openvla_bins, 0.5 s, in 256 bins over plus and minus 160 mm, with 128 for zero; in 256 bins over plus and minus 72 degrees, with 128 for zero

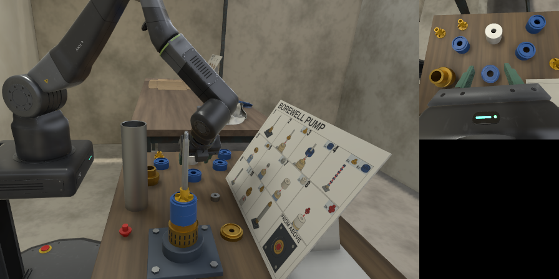R -50 64 841, -22 50 83, 96 -4 28, 68. Base. Camera 1129, 6 -94 -33

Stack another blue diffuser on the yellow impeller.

127 148 133 128 128 128 158 128 128 128
